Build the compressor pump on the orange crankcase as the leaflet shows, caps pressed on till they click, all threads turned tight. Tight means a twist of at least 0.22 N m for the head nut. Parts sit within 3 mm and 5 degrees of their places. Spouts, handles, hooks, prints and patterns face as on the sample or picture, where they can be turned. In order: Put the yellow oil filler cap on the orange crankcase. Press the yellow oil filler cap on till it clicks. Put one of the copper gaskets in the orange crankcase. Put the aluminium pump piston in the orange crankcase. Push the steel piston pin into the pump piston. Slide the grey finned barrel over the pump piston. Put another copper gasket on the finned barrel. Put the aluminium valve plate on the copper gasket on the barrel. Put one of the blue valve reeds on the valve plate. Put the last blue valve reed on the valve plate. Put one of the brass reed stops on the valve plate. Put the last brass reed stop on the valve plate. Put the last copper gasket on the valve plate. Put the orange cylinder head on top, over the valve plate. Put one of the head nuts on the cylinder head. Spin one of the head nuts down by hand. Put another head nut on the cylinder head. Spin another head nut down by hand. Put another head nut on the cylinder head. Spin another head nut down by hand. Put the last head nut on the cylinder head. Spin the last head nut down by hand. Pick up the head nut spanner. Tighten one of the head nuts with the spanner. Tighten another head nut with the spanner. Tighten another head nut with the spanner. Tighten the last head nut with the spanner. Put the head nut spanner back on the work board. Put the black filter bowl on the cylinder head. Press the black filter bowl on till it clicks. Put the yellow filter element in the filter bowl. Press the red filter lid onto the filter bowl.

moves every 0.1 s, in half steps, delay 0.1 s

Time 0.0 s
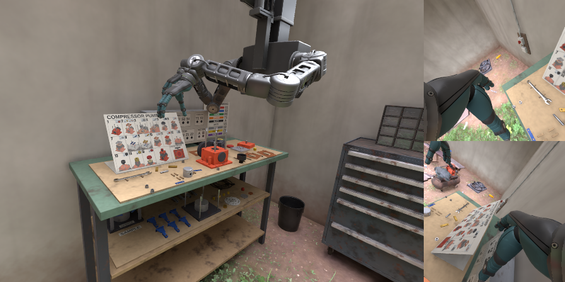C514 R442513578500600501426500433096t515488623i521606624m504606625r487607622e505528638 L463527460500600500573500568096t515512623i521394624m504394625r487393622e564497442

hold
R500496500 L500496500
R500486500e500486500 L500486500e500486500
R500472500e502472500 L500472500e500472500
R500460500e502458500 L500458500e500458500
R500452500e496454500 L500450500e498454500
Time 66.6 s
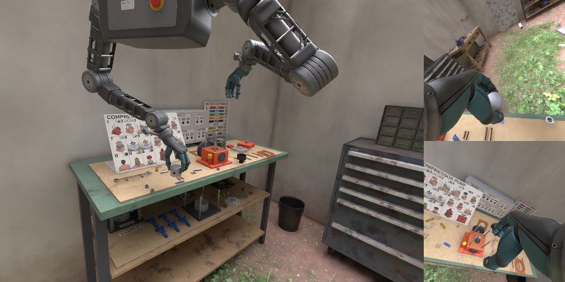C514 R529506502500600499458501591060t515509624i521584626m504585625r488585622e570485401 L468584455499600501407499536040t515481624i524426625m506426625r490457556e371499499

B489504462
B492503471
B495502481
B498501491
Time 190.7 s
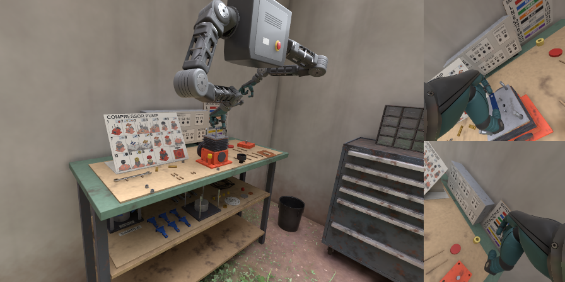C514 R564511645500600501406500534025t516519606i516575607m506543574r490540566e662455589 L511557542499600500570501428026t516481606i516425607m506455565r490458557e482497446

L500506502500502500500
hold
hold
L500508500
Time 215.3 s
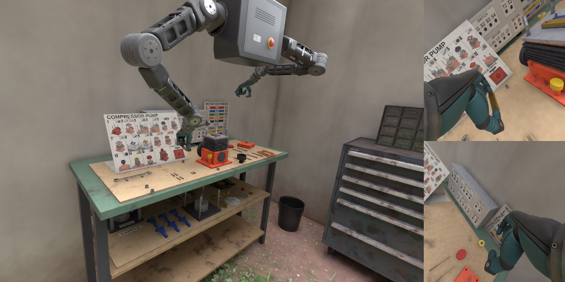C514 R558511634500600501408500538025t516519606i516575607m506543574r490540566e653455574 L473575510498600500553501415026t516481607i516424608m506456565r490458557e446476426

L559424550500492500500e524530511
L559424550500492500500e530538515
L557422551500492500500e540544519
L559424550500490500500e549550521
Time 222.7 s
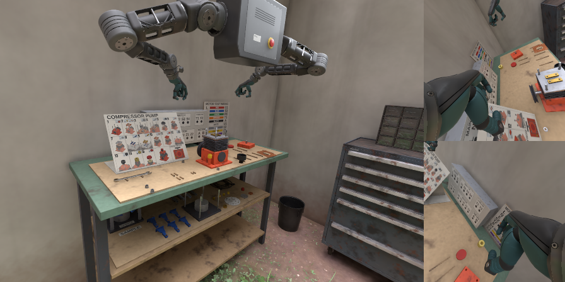C514 R558511634500600501408500538025t516519606i516575607m506543574r490540566e653455574 L454518550498600500455499411030t515484607i516422608m506456574r490460566e419458443

L482494502
L496498500500506498500
hold
L500502498500500500500
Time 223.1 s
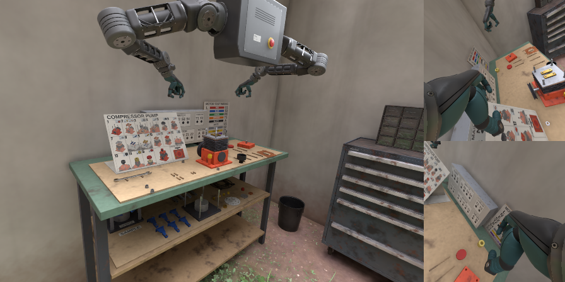C514 R558511634500600501408500538025t516519606i516575607m506543574r490540566e653455574 L450516550499600500447500415030t515484607i516422608m506456574r490460566e418456444

hold
hold
R504508498500492500500t500503500i500497500e496512494
R510518494500482500500t500507499i501492498m500500499r500500499e492524484
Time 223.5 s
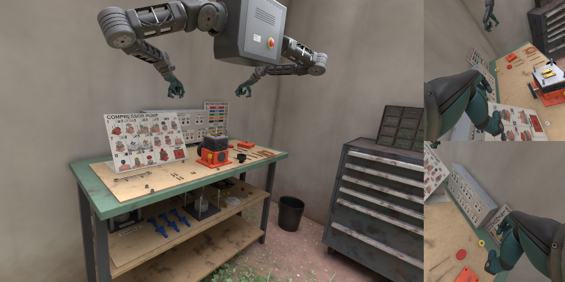C514 R558512634500600501407500536024t516519606i516574608m506543574r490540566e653456574 L450516550499600500447500415030t515484607i516422608m506456574r490460566e418455444

R518534488500466500500t500502500i500497500m500500501r500500501e491532480
R526548485500452500500t500507498i501492497m500500499r500500499e484540482
R532558485500444500500t502517495i503484493m500500497r500500497e478552483
R532560483500440500500t500498501i499503501m500500501r500500501e472560485
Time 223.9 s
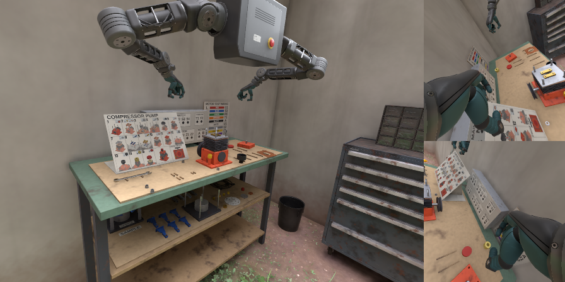C514 R562519631500600501401500512014t516526605i518566605m506543573r490540565e652461571 L450517550499600500447500415030t515484607i516422608m506456574r490460566e418456444

R531562481500438500500m500500502r500500502e474548499 L500500500
R529562479500436498500e485522520
R531564479500438498500e495498538
R531564481500438498500i500501500
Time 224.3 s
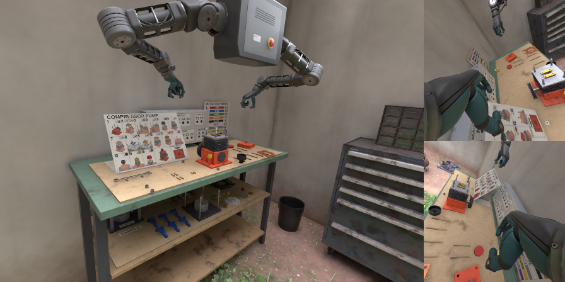C514 R569534627501600500407501464020t516523606i517571607m506543574r490540566e647470572 L450516550499600500447499415030t515484607i516422608m506456574r490460566e418456444

R531564479500438500500
R529564481500438500500
R531566479500440500500
R529564481500440500500
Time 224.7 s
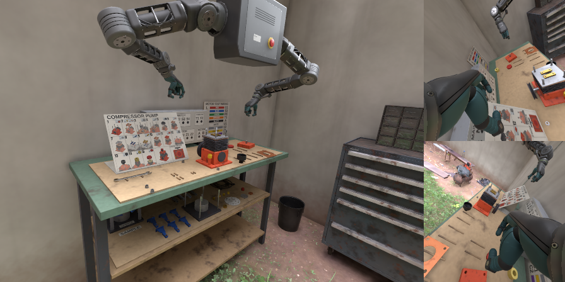C514 R575547623501600500430501428020t516522606i517572607m506543574r490540566e646468582 L450517550499600500447499415030t515484607i516422608m506456574r490460566e418456444

R531564479500438498500
R531564479500438498500
R531566479500440500500
R529566479500440500500
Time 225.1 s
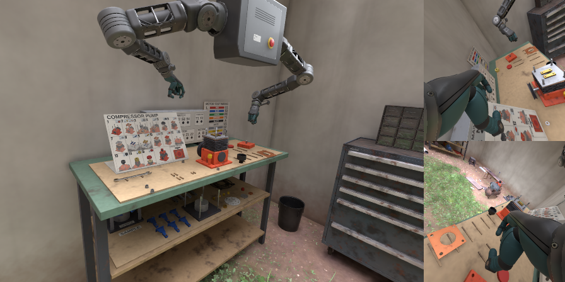C514 R581559619502600500462501407020t516522606i517572607m506543574r490540566e643468589 L450516550499600500447499415030t515484607i516422608m506456574r490460566e418456444

R529568479500440500500
R529568479502438498500e473516531
R531572477500438498500e473520523
R531574479500440500500
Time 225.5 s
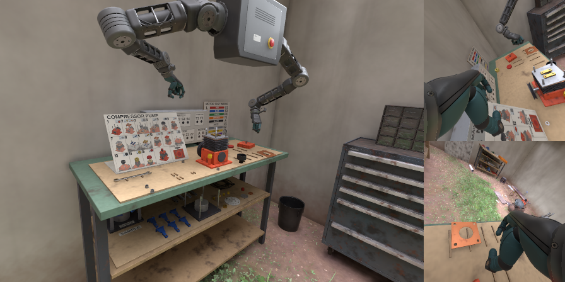C514 R588575614502600501510501401020t516522606i517572607m506543574r490540566e637473597 L450517550499600500447499415030t515484607i516422608m506456574r490460566e418456444

R529576477500440500500
R529576477502440500500
R525568481502446498500
R522560483500456498500
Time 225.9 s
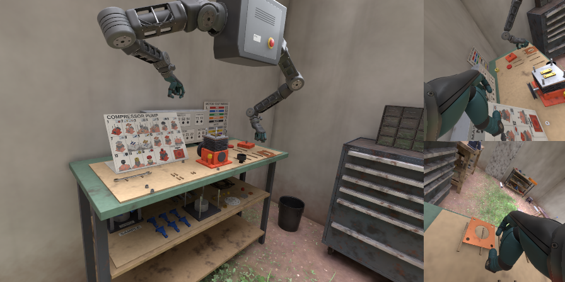C514 R593588610502600501546500411020t516522606i517572607m506543574r490540566e632478597 L450516550499600500447499415030t515484607i516422608m506456574r490460566e418456444

R516542488500468500500
R510526492500478500500
R506512498502488500500
hold
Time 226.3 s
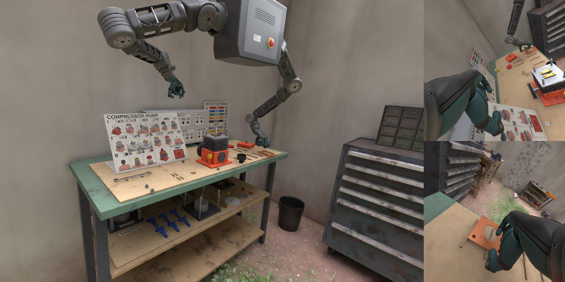C514 R596596608502600501564500423020t516522606i517572607m506543574r490540566e628483596 L450516550499600500447500415030t515484607i516422608m506456574r490460566e418456444

R500500498
hold
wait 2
R508510500
R514520502
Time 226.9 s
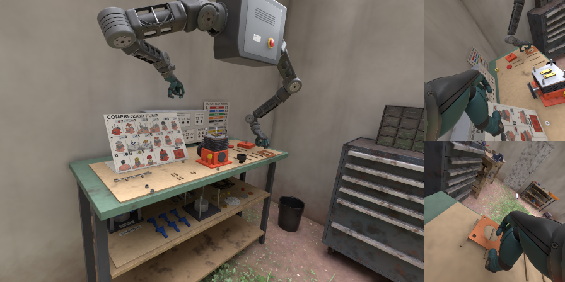C514 R596596608502600502564500423020t516522606i517572607m506543574r490540566e628483596 L450516550499600500447500415030t515484607i516422608m506456574r490460566e418456444

R516528500
R514532502
R508532502
R502526502500498500500
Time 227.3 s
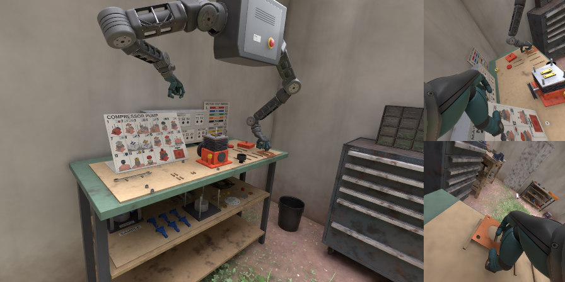C514 R599601608502600502564500423020t516522606i517572607m506543574r490540566e627485595 L450517550499600500447499415030t515484607i516422608m506456574r490460566e418456444

R500516500
hold
hold
hold
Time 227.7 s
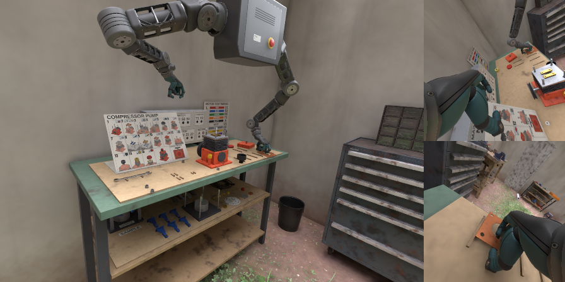C514 R599605608502600502565500424020t516522606i517572607m506543574r490540566e624487595 L450516550499600500447500415030t515484607i516422608m506456574r490460566e418456444

Rt501505500i501495500
hold
hold
Ri500495500
Rt500497500
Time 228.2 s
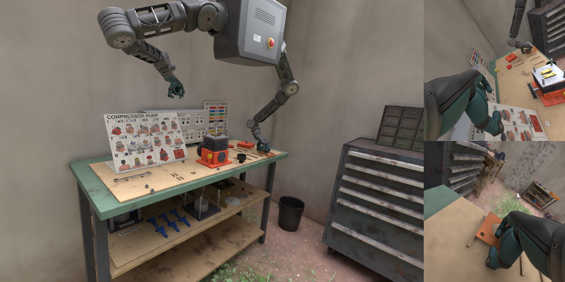C514 R599605608502600502565500424013t517527606i518567607m506543574r490540566e624487595 L450516550499600500447500415030t515484607i516422608m506456574r490460566e418456444

Ri500495500
Rt500501499i500499499
Rt500507498i501495497m500500497r500500498
Rt501512496i502491495r500500497
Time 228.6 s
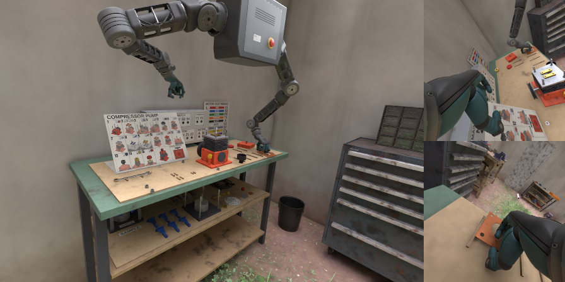C514 R599605608502600502565500424014t517525606i518563608m506543574r490540566e624487595 L450517550499600500447500415030t515484607i516422608m506456574r490460566e418456444

Rt501511496i502490495m500500497r500500497
Rt501510497i502490497m500500497r500500497
Rt501506499i501493498m500500497r500500497
Rt500502500i500496499m500500497r500500497
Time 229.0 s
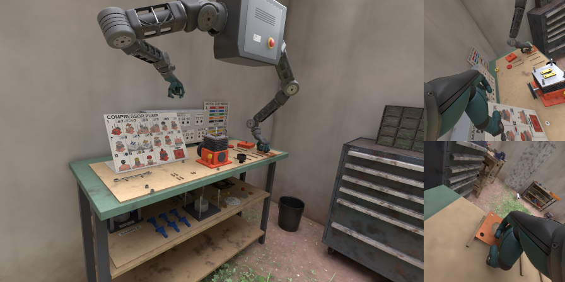C514 R599605608502600502565500424009t517529605i518563607m506543571r490540563e624487595 L450516550499600500447500415030t515484607i516422608m506456574r490460566e418456444

Rt500501499r500501498
hold
hold
R500498500m500500501r500500501
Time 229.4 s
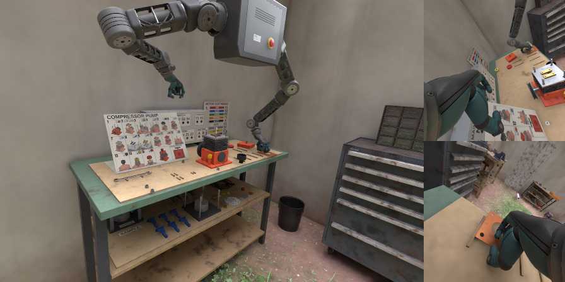C514 R599605608502600502565500424009t517529606i518563607m506543568r490541560e624487595 L450517550499600500447500415030t515484607i516422608m506456574r490460566e418456444

R500490500
R500480500
R502466500
R502456500
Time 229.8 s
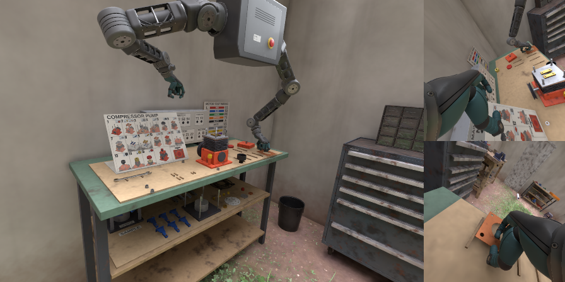C514 R599602608502600502565501424009t517529606i518563608m506543569r490541561e626486595 L450516550499600500447500415030t515484607i516422608m506456574r490460566e418456444

R500448500
R500454500
R500466500
R500482500
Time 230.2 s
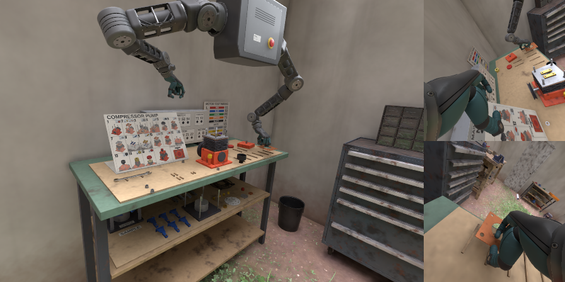C514 R599593608502600502565501424009t517529606i518563608m506543569r490541561e631479598 L450516550499600500447500415030t515484607i516422608m506456574r490460566e418456444

R498492500
hold
hold
hold
B500504503
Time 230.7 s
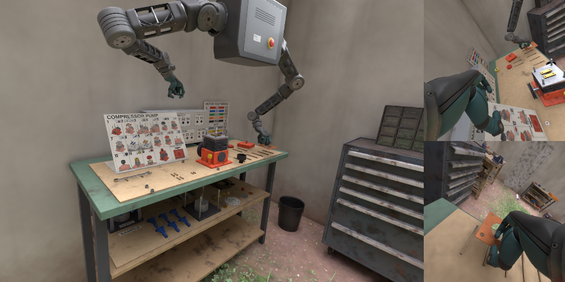C514 R599591608502600502565500424009t517529606i518563608m506543569r490541561e632478598 L450516550499600500447499415030t515484607i516422608m506456574r490460566e418456444

B500514511
B500529524
B500544536
B502555545
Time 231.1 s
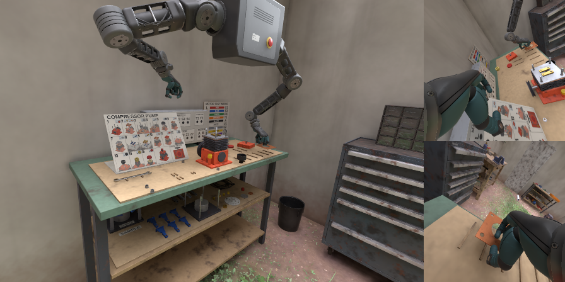C514 R590591606502600502568501427009t517529606i518563608m506543569r490541561e620478597 L443517541499600500451500413030t515484607i516422608m506456574r490460566e415456430

B504561550
R498500500500500498500 B506562551
B507558549
B508550542
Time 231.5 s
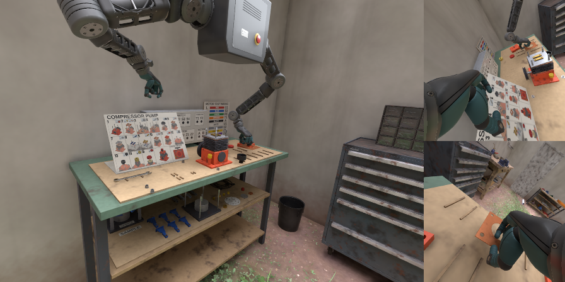C514 R557591595502600502578500437009t517529606i518563608m506543569r490541561e587478592 L421516511499600500463499407030t515484607i516422608m506456574r490460566e408456397

B508538533
R504498504 B506523520
B502508508
hold
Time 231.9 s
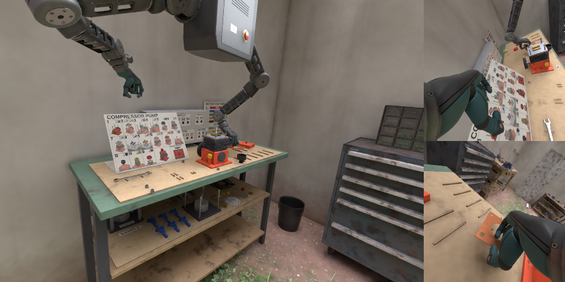C514 R538591589502600503582500443009t517529606i518563608m506543569r490541561e573478589 L409516494499600500471500404030t515484607i516422608m506456574r490460566e406455383

hold
hold
hold
hold
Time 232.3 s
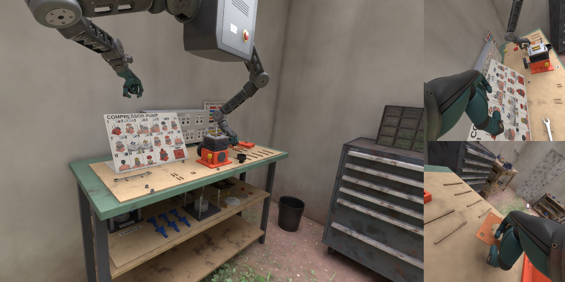C514 R539591590502600503582500443009t517529606i518563608m506543569r490541561e573478589 L410516494499600500471500404030t515484607i516422608m506456574r490460566e407456384

R500496500
R498492498
R496484494
R492476492500502500500
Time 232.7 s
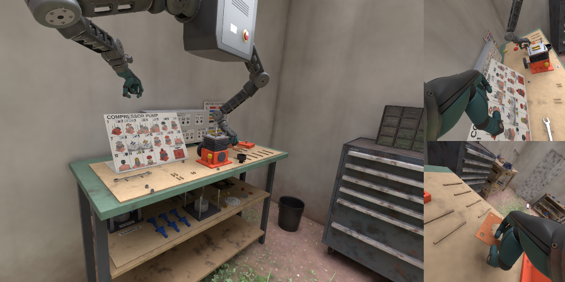C514 R538590589502600503582500443009t517529606i518563608m506543569r490541561e573478589 L410516494499600500471500404030t515484607i516422608m506456574r490460566e407456383

R490468488
R490462486500502500500
R488452484498504498500
R484444482
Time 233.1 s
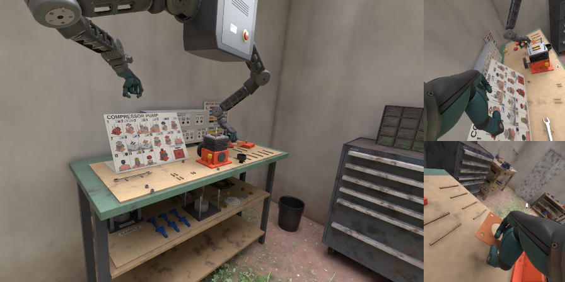C514 R536584587502600503582500442009t517529606i518563608m506543569r490541561e574474591 L410516494499600500471500404030t515484607i516422608m506456574r490460566e407456383

R483438480500504500500
R481434473500504500500
R481432473498504498500
R477432473498504498500t501500500i501495497m500500501r500500501
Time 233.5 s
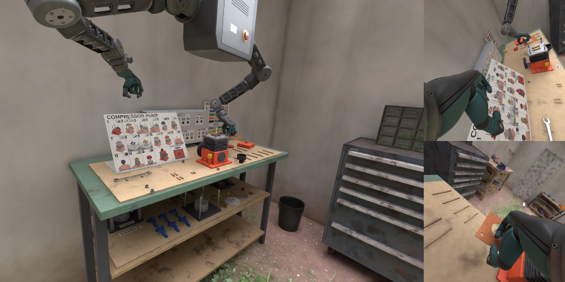C514 R532571582502600503580500440009t517529606i518563608m506543569r490541561e576467595 L410517494499600500471500404030t515484607i516422608m506456574r490460566e407456383

R479434473498506500500e504474512
R477436471498506500500
R475438469
R471438469498504498500
